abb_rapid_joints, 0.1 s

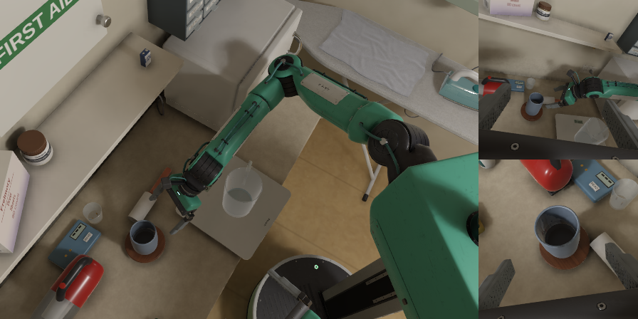R joints 33 63 -53 108 46 -47 -151, 611 -344 197, 59 19 -78, 31 -95 0, 110. L joints 84 46 -69 130 66 -42 -136, 507 -3 584, 43 -83 -35, -84 -51 18, 110. Torso joints 921. Camera 672 87 1399, -24 -41 -88, -95 27 13
T_ROB_R: MoveAbsJ [33.2,62.7,-53.1,107.8,45.7,-46.9,-151.4], vmax, fine, tool0;
T_ROB_R: g_MoveTo 109.7;
T_ROB_L: MoveAbsJ [84.2,45.7,-68.9,130.4,65.8,-42.4,-135.6], vmax, fine, tool0;
T_ROB_L: g_MoveTo 110.0;
Set_torso [920.6];

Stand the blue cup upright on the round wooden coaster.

Stop;
